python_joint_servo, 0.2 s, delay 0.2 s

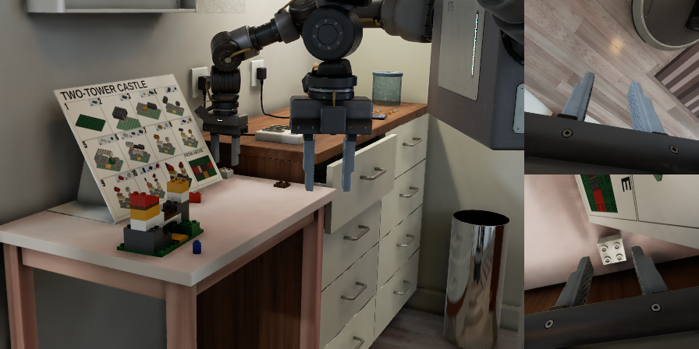R joints 94 54 -127 55 -62 21 -143, 528 -624 48, 0 1 -100, 86 -51 0, 47. L joints 117 28 -113 140 -66 8 108, 369 192 197, 0 0 -100, -100 2 0, 41. Torso joints 717. Base. Camera 500 1151 441, -4 -97 -24, -100 4 1
right.servo_j([1.633, 0.939, -2.214, 0.959, -1.086, 0.365, -2.504])
right.gripper.move(0.047)
left.servo_j([2.047, 0.481, -1.970, 2.441, -1.146, 0.147, 1.888])
left.gripper.move(0.041)
torso.move(0.717)
base.move(0.000, 0.000, 0.000)

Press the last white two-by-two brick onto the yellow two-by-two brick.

right.servo_j([1.569, 0.924, -2.208, 0.930, -1.031, 0.363, -2.501])
left.servo_j([2.047, 0.481, -1.969, 2.442, -1.146, 0.147, 1.889])
